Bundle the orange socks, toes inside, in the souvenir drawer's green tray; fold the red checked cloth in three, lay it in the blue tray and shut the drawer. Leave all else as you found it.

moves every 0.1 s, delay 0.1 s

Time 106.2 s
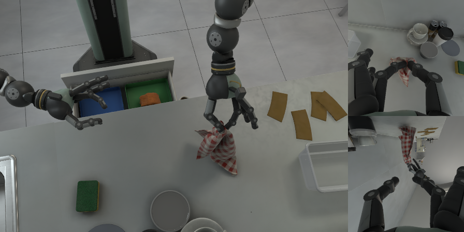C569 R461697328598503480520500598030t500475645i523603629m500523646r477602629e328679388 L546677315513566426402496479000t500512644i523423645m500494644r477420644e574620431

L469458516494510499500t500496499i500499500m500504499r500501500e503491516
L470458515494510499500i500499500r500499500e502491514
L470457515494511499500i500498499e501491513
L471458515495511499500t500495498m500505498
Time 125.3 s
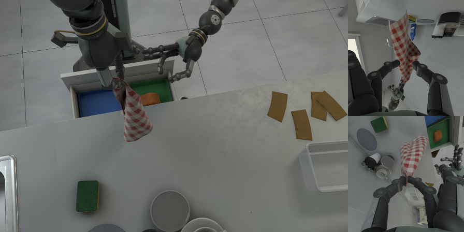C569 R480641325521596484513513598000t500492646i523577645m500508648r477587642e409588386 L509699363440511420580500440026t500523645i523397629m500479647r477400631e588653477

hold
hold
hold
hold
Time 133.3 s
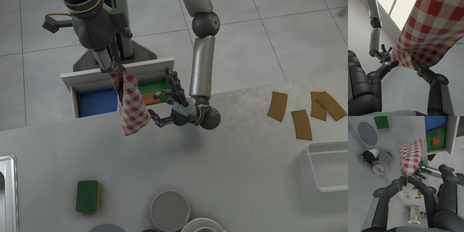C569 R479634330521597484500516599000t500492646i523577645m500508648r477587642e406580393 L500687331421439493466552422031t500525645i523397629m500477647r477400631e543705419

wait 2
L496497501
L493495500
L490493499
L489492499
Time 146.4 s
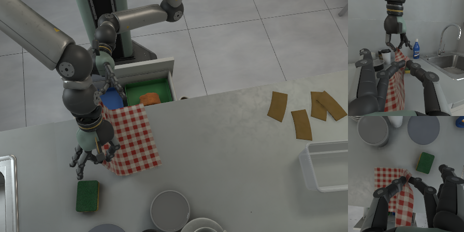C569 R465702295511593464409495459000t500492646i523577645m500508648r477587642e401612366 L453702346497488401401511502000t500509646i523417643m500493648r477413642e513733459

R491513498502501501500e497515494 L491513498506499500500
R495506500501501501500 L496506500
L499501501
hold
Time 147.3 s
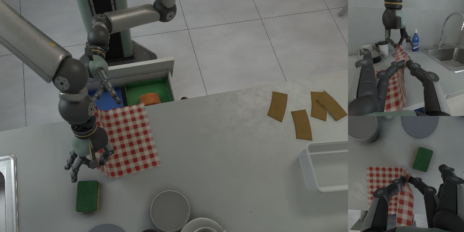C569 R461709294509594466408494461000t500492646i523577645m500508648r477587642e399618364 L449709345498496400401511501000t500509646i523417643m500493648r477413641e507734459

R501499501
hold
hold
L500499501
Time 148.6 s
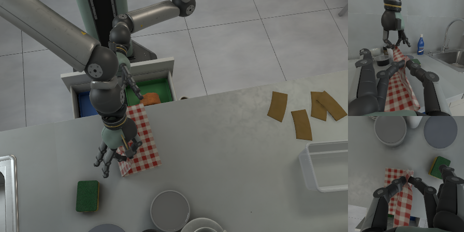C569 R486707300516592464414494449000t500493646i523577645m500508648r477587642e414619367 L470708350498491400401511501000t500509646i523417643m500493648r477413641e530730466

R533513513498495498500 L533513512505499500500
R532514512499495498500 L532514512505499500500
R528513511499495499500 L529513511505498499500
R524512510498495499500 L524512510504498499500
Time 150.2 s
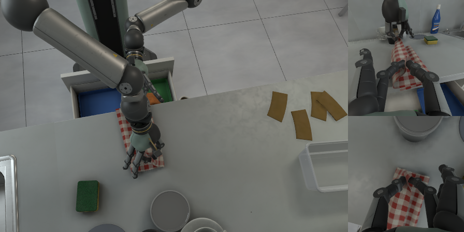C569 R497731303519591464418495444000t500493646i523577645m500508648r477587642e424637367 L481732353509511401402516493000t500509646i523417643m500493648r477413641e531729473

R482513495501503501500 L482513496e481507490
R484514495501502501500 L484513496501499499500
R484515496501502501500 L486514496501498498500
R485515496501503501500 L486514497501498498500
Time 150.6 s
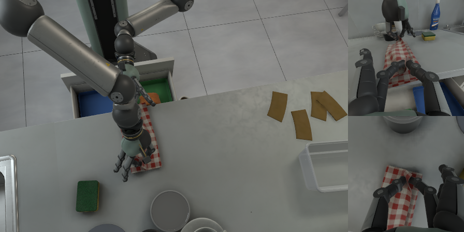C569 R490737301516592465416495447000t500493646i523577645m500508648r477587642e420640365 L475738351511513401402518491000t500509646i523417643m500493648r477413641e522732471

R487512497501502501500 L488511498
R490509497501501501500 L491508498501499500500
R495504499500501500500 L495505499
R498501501
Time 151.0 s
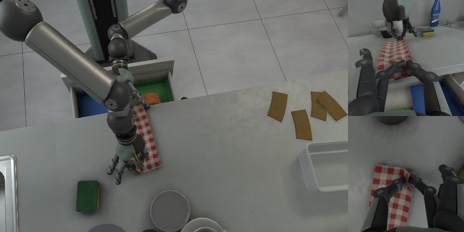C569 R486742300514593466414494449000t500493646i523577645m500508648r477587642e419643364 L471742350513514402402519490000t500509646i523417643m500493648r477413641e517733470

hold
hold
R499498501500500501500r500503498 L499499501500500498500i500497498
R499499500500500503500t500513494i500504498m500479490r500504497 L498499500501500496500t500485493i500493496m500522489r500496497
R498499500499500504500t500505497i500515492m500490495r500510492 L497498500501500494500t500493496i500487491m500511494
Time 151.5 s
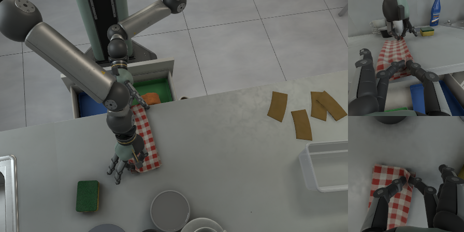C569 R485741300513593466414493449000t500492646i523577645m500508648r477587641e421643365 L471743350513514402403521490000t500509646i523417644m500493648r477413641e517733469

R498499501498500505500t500501499i500518490m500496498e511506505 L497498500502500492500t500497498i500486491m500504497r500489492
R497498500498500506500t500496499i500518489m500501498r500515488 L496498500502500491500t500502499i500485488m500498498
R496499501498500507500t500499499i500513490m500498498r500513489 L496498500502500491500t500499499i500490492m500501498
R496499501498500506500t500496499m500502498e512510506 L496498499503500492500t500503499i500493494m500499499
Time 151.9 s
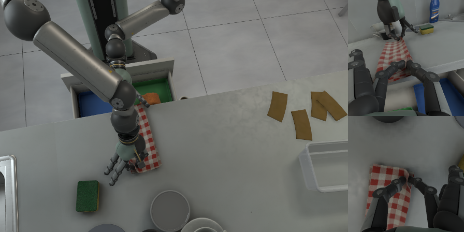C569 R485741299506593464415486449001t500490645i523598633m500509647r477595635e426644367 L469742350515514402406532490001t500510645i523402633m500491647r477405635e514733468

R495500500499500505500t500492500m500506500r500507494e509512505 L494498499502500493500t500507499m500495499r500496496
R489500499t500490500i500504496m500509500r500504496e499506499 L489500497501500496500t500511499m500490499r500496496e490502491
R485499499499500501500t500497500m500502500r500504496e489500494 L485500496t500508500m500492500e487500490
R481494498t500498500m500503500r500501499 L483496496t500504501m500496501r500495495
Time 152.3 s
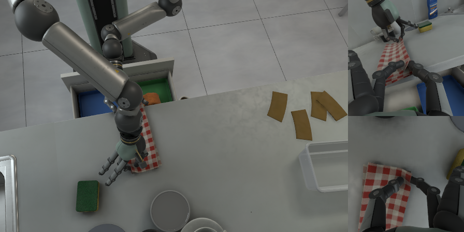C569 R483742299500593463416480449012t500484645i523600632m500514646r477601630e426647368 L467742349516515403409540491010t500515644i523399630m500487646r477403634e512734466

R481488501t500498500m500503500 L482492499t500502501i500498498m500498501
R482472506t500496500m500504500 L487480507t500501500
R483460512501501499500t500498500m500502500 L495470517
R482460517501508495500t500496500m500504500 L510470526501504504500
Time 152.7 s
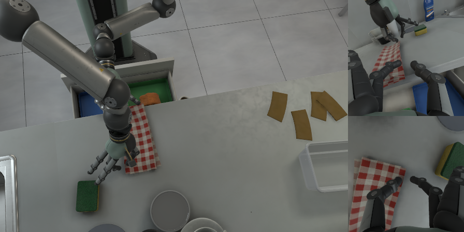C569 R475736299500592462416480449018t500481645i523600631m500517646r477603629e416640363 L461738349516515403409540491019t500519645i523399631m500482647r477403634e506734465

R480468520501516491500t500498500m500502500 L526477531501508508500m500501500e551494523
R481476520502518489500t500496500m500504500 L536485533501509509500t500499500e568487525
R483480518502517489500t500498500m500502500 L536488530501508509500e568479524
R485485515502514492500t500497500m500503500 L529491524501507507500
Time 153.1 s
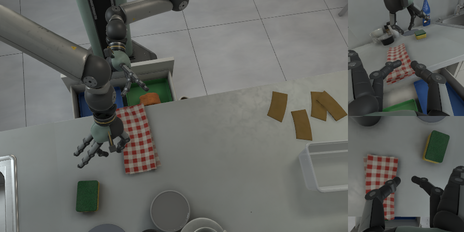C569 R467722307504593463407490466025t500478645i523600631m500520646r477602629e400630360 L470728361505519402405532501019t500519645i523399631m500483647r477402634e524732474

R488489511501510494500 L520494517500505505500
R494495506501505497500 L510497509
hold
hold
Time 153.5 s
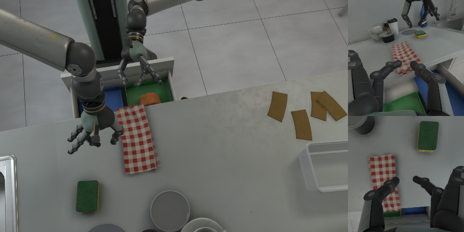C569 R463717312507593463402500481030t500476645i523600631m500523646r477602629e391628360 L479725368497520402403524508018t500519645i523399631m500483647r477402634e542723480

L499500501
hold
hold
R499499501
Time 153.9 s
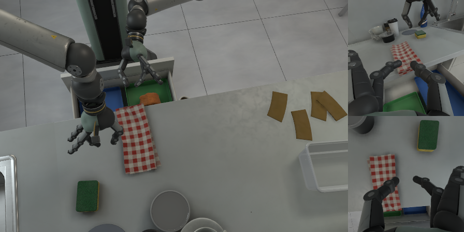C569 R463717312507593463402500481030t500476645i523600631m500523646r477602629e391628360 L479726369497520402403524508018t500519645i523399631m500483647r477402634e542723480

L499500501
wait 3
Rt500497501i500503498m500502501r500499501
Rt500485504i500496503m500514504r500492506
Rt500470505i500485510m500528504r500482512
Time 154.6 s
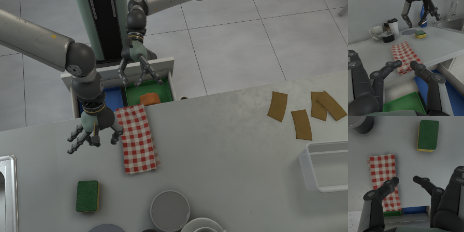C569 R463717312507593463402500481038t500472646i523600631m500527648r477600631e391628360 L479726369497520402403524508018t500519645i523399631m500483647r477402634e542723480

Rt500458500i500476514m500542500r500476514
Rt500461496i500479511m500537496r500480511
Rt500475495
Rt500487497i500494503
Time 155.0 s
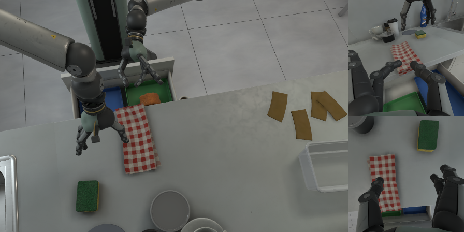C569 R463717312507593463402500481117t500433648i523578645m500568648r477578645e391628360 L479726369497520402403524508018t500519645i523399631m500483647r477402634e542723480

Rt500493498m500504499
Rt500497499
R499499503500501499500t500501500i500498501m500498501r500499501 L503501504501500500500
R500499505500503498500t500505502i500497501m500496501r500497501 L509503511501501501500
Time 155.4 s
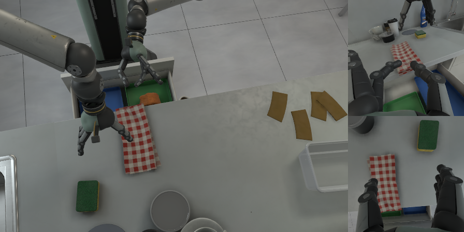C569 R463717312507593463402500481127t500425645i523574647m500574646r477574647e391628360 L479726369497520402403524508018t500519645i523399631m500483647r477402634e542723480

R500499509500506497500t500502500i500497500m500497500r500497500 L518506520502501502500
R501499513501509496500t500501500i500499500m500499500r500499500 L527511528503501503500
R502499515501510495500t500504502i500499501m500499501r500498501 L532513533503502503500t500499500m500501500
R502499515501510495500t500500499i500499500m500498500r500499500 L533514535503502503500
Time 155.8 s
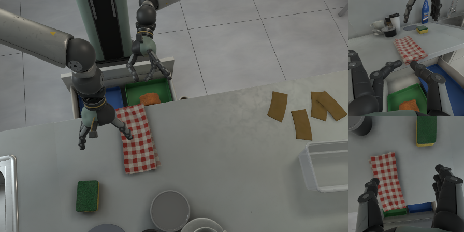C569 R463717317508592463400506493125t500428646i523571647m500571647r477572647e389628360 L491731379494524403403520511017t500518645i523399631m500483647r477402634e558711488

R500500515501511495500t500502498i500497499m500496499r500497499 L532515537504502503500i500498498m500502499e541451514
R500499514501511495500t500501498 L529517539504502503500t500496499i500500499m500507498r500496497
R500499514501510495500t500502499i500497499m500497499r500497499 L524519541505500504500t500500501i500498498m500501500r500495496
R500499515501510495500t500503500i500496500m500495500r500496500 L517521542508498504500t500497499i500498498m500505499r500497497
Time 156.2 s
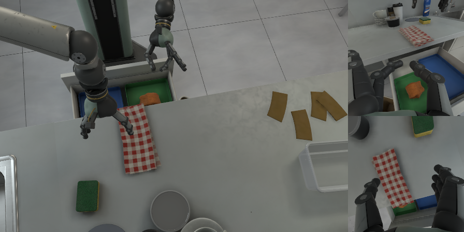C569 R464717323509592463401514509118t500431645i523567647m500566646r477568647e388630359 L504738396490530405402514515011t500516644i523401633m500487646r477400631e573690494

R500499516501511494500t500504500i500495500m500495500r500495500 L511523544510497504500t500500501i500496497m500499501r500498498
R501499515501511494500i500495500m500495500r500495500e499499500 L505524545510496504500t500498500m500502500
R501500515502511495500t500506500i500496500m500495500r500495500e502496501 L501525545510495504500t500495499i500499499m500506498r500499499
R501500515501510495500t500508500i500496500m500495500r500495500e502495501 L498525545511495504500t500499500i500499498m500500501r500497497
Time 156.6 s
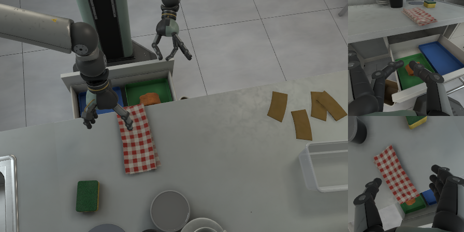C569 R465717329511592462406521525107t500435645i523561647m500560646r477561647e388629359 L508749414493544410401506511007t500515645i523399630m500490645r477401632e575683499

R501500515501510495500t500509500i500496500m500495500r500495500e502495501 L494528542511495504500t500497499i500501500m500504499r500498498
R501500514501511494500i500495500m500495500r500495500e504493502 L490532538511495504500t500500501i500498498m500497501r500496496
R501502514501511494500t500507499i500495500m500495500r500495500e503497501 L486537530510494503500i500498499r500497498
R501503513501511495500t500500499i500495500m500496500r500495500e503501500 L482541519507493501500m500497501
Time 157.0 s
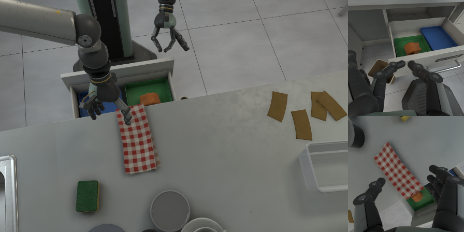C569 R466718335512591461413529540092t500444645i523556647m500554646r477555647e389627360 L506764431497557418400500503006t500513645i523397629m500489646r477401633e570688505

R501503513502510495500t500502500i500495500m500494500r500495500e505502500 L479543509505493500500r500496496
R501504513502510495500t500501500i500495500r500495500e504501500 L477544504505493500500
R502505513500511494500t500505500i500495500m500494500r500495500e507499501 L479538501505494500500r500498498
R503506514498511493500t500503500i500495500r500495500 L484528500503496500500
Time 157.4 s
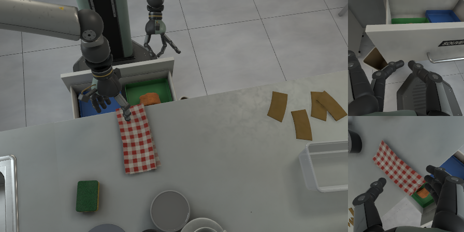C569 R468720341513591460423535554084t500446645i523550647m500548646r477550647e391627360 L497782434505563422400500493008t500514645i523397629m500488646r477398629e555703509

R503507514497510493500t500506500i500495500m500495500r500495500 L491516500502498500500
R503509514497510493500t500503500i500495500r500495500e510505500 L496506500
R503510513497511493500t500506500i500495500m500495500r500495500e514503501
R504511513497511493500t500508500i500495500r500495500e517502502
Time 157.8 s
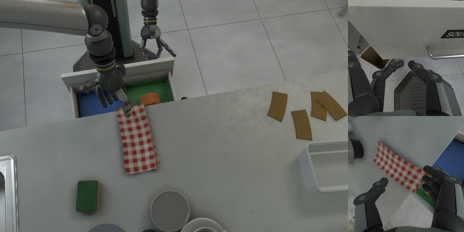C569 R470724346516587454437545563075t500451645i523544647m500543646r477544647e395629360 L495787434507564423400500491008t500514645i523397629m500488646r477397629e551707509

R505512513497511493500t500511500i500495500m500495500r500495500e520502503
R504512512497511493500t500508500i500495500m500496500r500495500e521502504
R504513512497511493500t500504500i500495500m500495500r500495500e523503505 L499499501
R504513512497511493500t500504500i500495500m500495500r500495500e525504506
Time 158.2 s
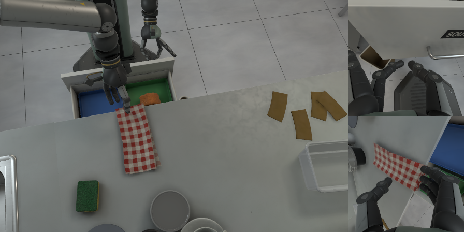C569 R472729351517583447453554570061t500460645i523539647m500538646r477538647e405630361 L495787434507564424400500491008t500514645i523397629m500488646r477397629e551707509

R504513512497510493500t500505500i500495500m500495500r500495500e529502509
R505513512497510492500i500495500m500495500r500495500e532499512
R504513511497511492500t500505500i500495500m500495500r500495500e531503512
R504512510497511493500t500505500i500495500m500495500r500495500e529511511
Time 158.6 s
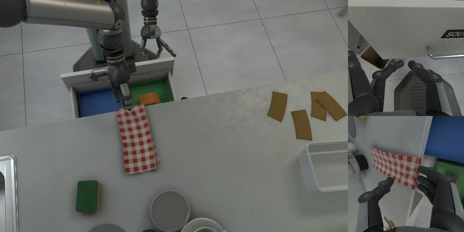C569 R475734355517579441468561573052t500464645i523534647m500533646r477533647e415630364 L495786434507564424400500491008t500514645i523397629m500488646r477397629e551707509

R503514507497509494500t500505500i500495500m500495500r500495500
R503516502496507495500t500505500i500495500r500496500
R503516498497504497500t500505500i500496500m500497500r500496500
R502513496497501499500t500504499
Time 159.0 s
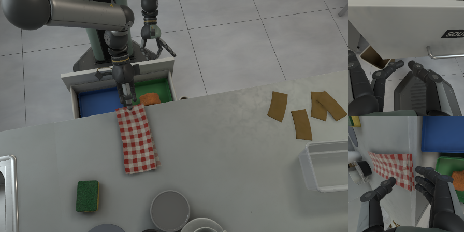C569 R476741356515574435482567572042t500469645i523528647m500528646r477528647e425636368 L495787434507564424400500491008t500514645i523397629m500488646r477397629e551707509

R500507496498500499500t500502500r500499500
R499503498t500503500i500499500r500499500
Rt500501500
hold
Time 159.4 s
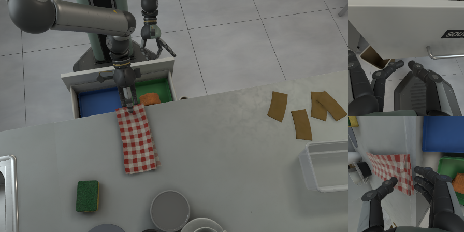C569 R477744355516573433483568571037t500472645i523526647m500526646r477526647e427640368 L495786434507564424400500491008t500514645i523397629m500488646r477397629e551707509

hold
R499503499
R498508497r500501500
R498510497
R498509500
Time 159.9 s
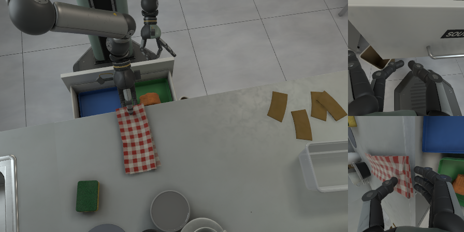C569 R477747354516573433483569571037t500472645i523526647m500526646r477526647e426642368 L495787434507564424400500491008t500514645i523397629m500488646r477397629e551707509

R498505503
R498501506
R497499509
R497498510t500502500i500498500m500499500r500498500
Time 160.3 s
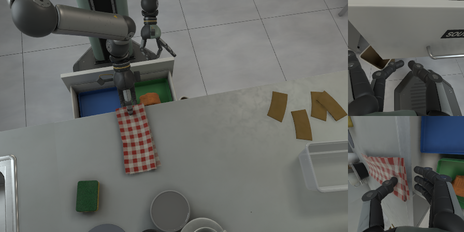C569 R476748356516573433483569571037t500472645i523526647m500526646r477526647e427643368 L495786434507564424400500491008t500514645i523397629m500488646r477397629e551707509

R498497507i500499500r500499500
R499495502t500506498i500497499m500497499r500497499
R499494499t500502500i500497500m500498500r500497500
R499494498t500504500i500495500m500496500r500495500
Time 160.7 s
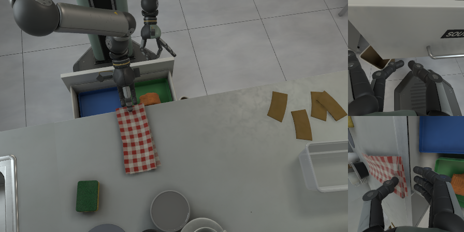C569 R476747357516573433483568571032t500475644i523524646m500525646r477524646e428643368 L495787434507564424400500491008t500514645i523397629m500488646r477397629e551707509

R500495498t500503501
R500496498t500504500i500495500m500496500r500495500
R500497497t500504500i500495500m500496500r500495500
R500497497t500505500i500495500m500496500r500495500
